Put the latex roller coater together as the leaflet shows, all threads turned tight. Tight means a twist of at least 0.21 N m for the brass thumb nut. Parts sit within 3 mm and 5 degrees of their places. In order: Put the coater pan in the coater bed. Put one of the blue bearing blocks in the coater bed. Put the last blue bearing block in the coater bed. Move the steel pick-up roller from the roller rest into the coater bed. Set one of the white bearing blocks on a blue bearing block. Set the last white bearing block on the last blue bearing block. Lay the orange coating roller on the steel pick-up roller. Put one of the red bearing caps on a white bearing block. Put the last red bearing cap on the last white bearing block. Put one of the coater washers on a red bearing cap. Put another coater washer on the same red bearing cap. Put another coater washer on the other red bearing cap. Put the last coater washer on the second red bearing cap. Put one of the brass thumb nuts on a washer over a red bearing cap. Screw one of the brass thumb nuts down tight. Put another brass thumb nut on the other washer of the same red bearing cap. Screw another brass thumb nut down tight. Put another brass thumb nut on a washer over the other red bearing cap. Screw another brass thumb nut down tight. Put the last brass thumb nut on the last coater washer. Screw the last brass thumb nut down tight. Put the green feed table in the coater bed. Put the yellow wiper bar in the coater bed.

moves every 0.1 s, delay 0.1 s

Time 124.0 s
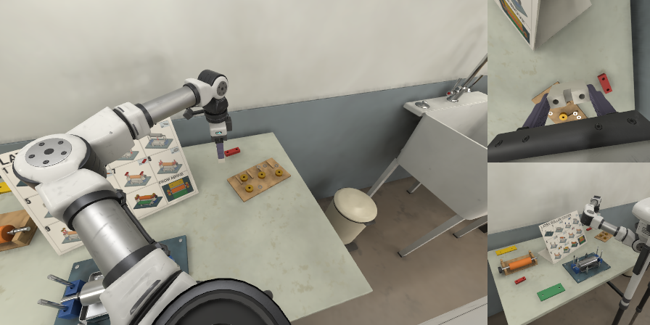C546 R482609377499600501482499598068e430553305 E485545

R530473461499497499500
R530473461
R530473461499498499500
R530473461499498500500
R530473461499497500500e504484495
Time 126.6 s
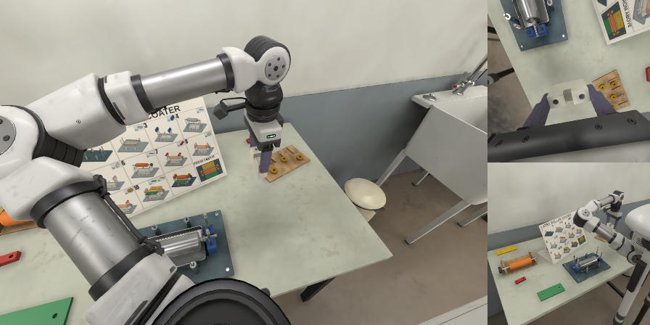C546 R511583339500600499474501596068e431538299 E485545

B479544501
B479543501
B480541500
B481538500
B483534500
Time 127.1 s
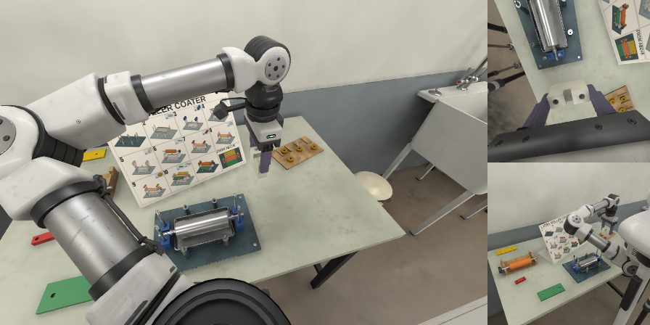C545 R511583339500600499474501596068e431538299 E485545

B486530500
B488525500
B490520500
B493514500
B496509500
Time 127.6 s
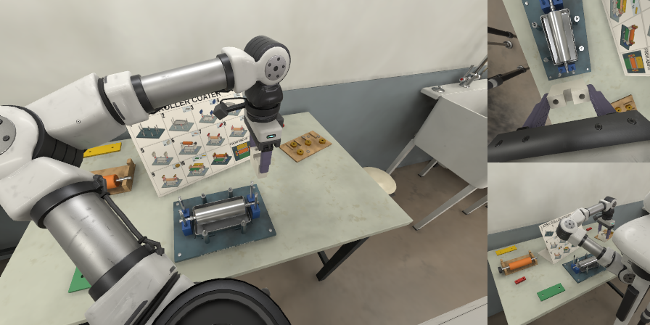C545 R511583339500600499474501596068e431538299 E485545

hold
hold
hold
R501512499
R500524499
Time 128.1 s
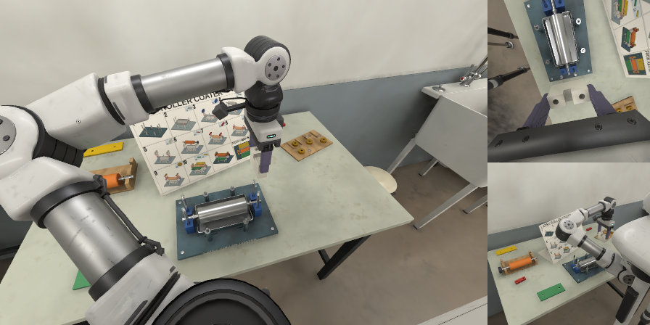C546 R511585339500600499474501596068e431538299 E485545

R500529499
R500525500
R500517500
R500511500
R500507500
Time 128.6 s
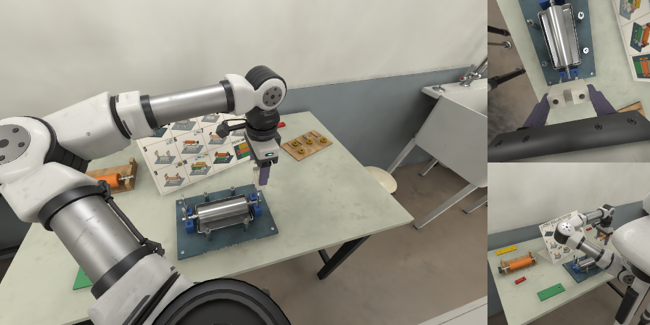C546 R511596338500600499474501596068e430543300 E485545

R500506499
R500504499
R500503500
hold
hold
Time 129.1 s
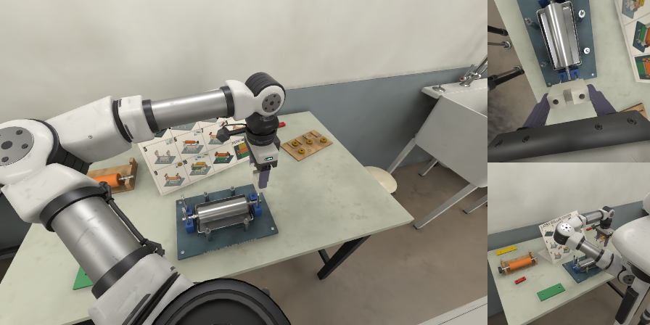C546 R511598338500600499474501596068e429544301 E485545

hold
R500501500500501500500
R500503500501501501500
R500505500
R500506500
R500506500
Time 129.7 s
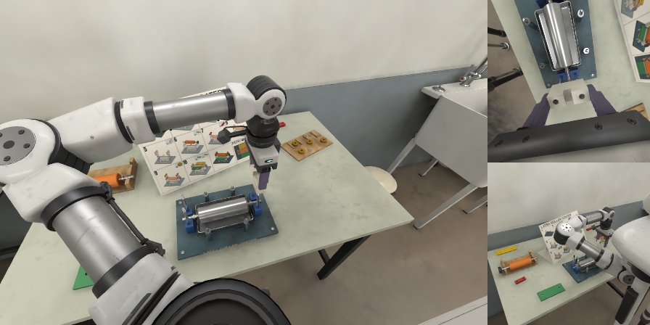C546 R511600338499600500474500597068e430544301 E485545

R500506500
R500506500
R500506500
R500506500
R500506500
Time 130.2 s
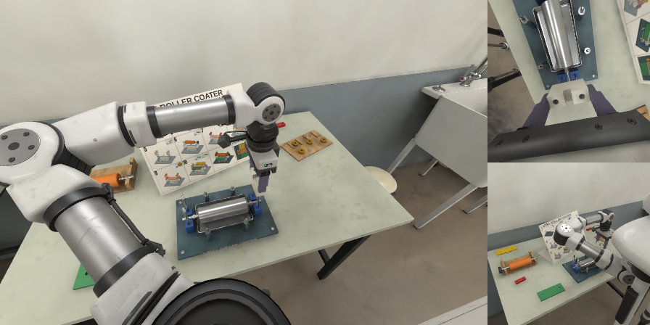C546 R511603338499600500474500597068e429545301 E485545

R500506500
R500505500
R500503500
hold
R500500500
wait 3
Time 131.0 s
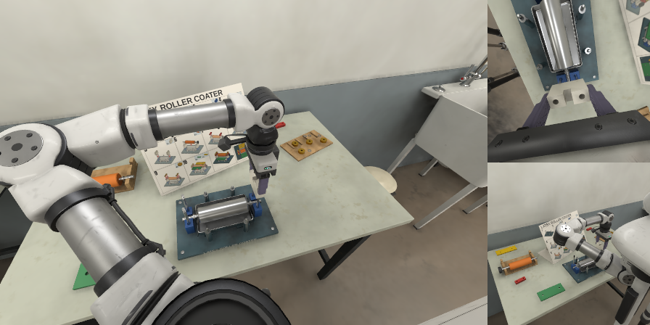C546 R511604338499600500474500597068e429546301 E485545

hold
hold
hold
R499499500
R499498500
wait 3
R499500500
R499502499
R500503499
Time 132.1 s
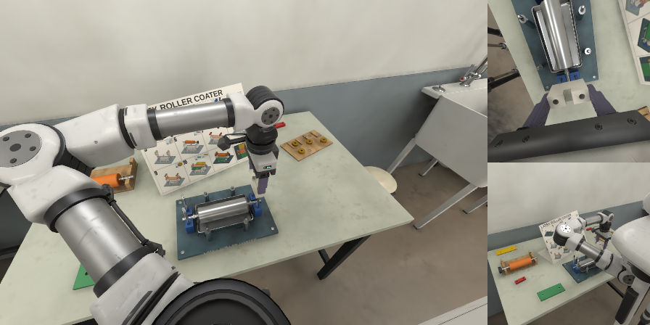C546 R510604338499600500474500597068e429546301 E485545

R500503500
R500502500500500500500
hold
hold
R500517500
R500531500
